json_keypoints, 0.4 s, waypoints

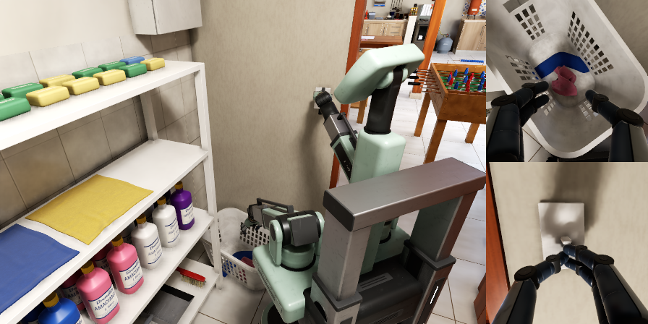R 665 -315 1178, 82 -54 -20, 55 84 0, 0, tips 0 -6 144, 12 2 146, -12 2 146. L 663 96 398, 38 -4 -92, -12 -99 0, 55, tips 0 37 146, 12 -35 147, -12 -35 146. Camera -611 601 1643, 82 -30 -49, -36 -93 -3
{"right": {"points": [567.1, -250.6, 1201.8, 659.9, -323.5, 1177.9, 670.8, -306.8, 1177.9], "thumb": [0.0, -5.9, 144.2], "index": [11.5, 2.3, 145.9], "middle": [-11.5, 2.3, 145.9]}, "left": {"points": [618.1, 101.6, 509.4, 658.9, 58.9, 398.4, 667.8, 133.5, 398.4], "thumb": [0.0, 36.9, 145.8], "index": [11.5, -35.2, 146.6], "middle": [-11.5, -35.5, 146.5]}}

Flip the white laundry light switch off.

{"right": {"points": [567.2, -250.7, 1183.5, 660.0, -323.6, 1159.6, 671.0, -306.9, 1159.6], "thumb": [0.0, -5.2, 143.7], "index": [11.5, 2.4, 146.1], "middle": [-11.5, 2.4, 146.1]}, "left": {"points": [613.7, 102.3, 523.3, 654.4, 59.6, 412.2, 663.3, 134.3, 412.2], "thumb": [0.0, 36.6, 145.7], "index": [11.5, -36.0, 147.2], "middle": [-11.5, -35.5, 146.7]}}
